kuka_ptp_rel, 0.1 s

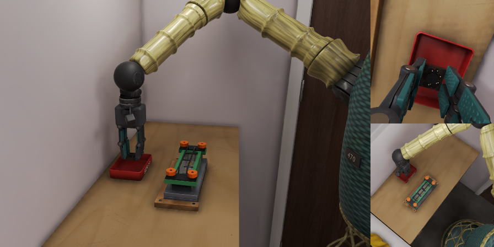R joints 130 38 36 104 -62 -59 -35, 743 -251 949, 0 1 -100, 98 -20 0, 32. Torso joints 608. Camera 631 663 1364, -5 -94 -34, -100 5 1

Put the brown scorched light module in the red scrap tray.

PTP_REL {A1 0.00, A2 0.20, A3 0.04, A4 0.07, A5 -0.15, A6 -0.08, A7 0.00}
GRIP(25.8)
